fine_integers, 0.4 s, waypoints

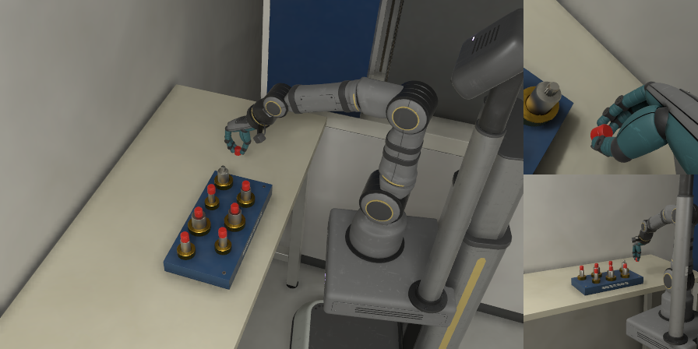R 430 -134 101, 0 -1 -100, 93 -38 0, 10, tips 13 27 104, 20 50 105, 5 50 105. Base. Camera 254 1010 1118, 7 -72 -69, -99 -12 2
43039,-13410,10063,26018,17535,-55,1048,1331,2658,10428,2017,4969,10513,529,4963,10547,0,0,0

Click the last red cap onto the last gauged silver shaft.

45654,-6994,11958,24795,19219,20,0,1504,4708,9642,1831,4048,10187,457,3783,9971,0,1,0
